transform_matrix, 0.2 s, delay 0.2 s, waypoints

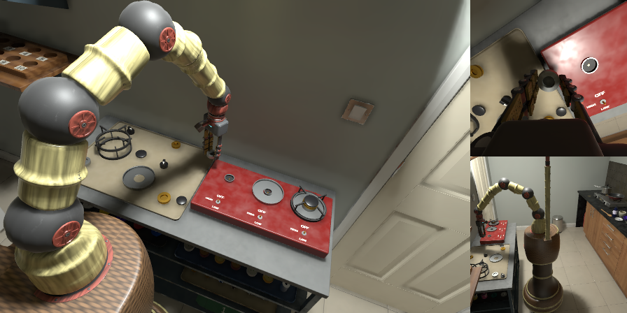R 636 -153 147, 1 0 -100, -48 -88 -1, 42. Base. Camera -166 -377 912, 72 11 -68, 28 -95 14
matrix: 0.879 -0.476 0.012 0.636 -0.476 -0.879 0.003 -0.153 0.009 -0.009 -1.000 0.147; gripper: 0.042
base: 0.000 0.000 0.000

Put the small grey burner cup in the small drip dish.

matrix: 0.969 -0.248 0.007 0.618 -0.248 -0.969 -0.002 -0.256 0.008 0.001 -1.000 0.143; gripper: 0.033
base: 0.000 -0.001 0.000
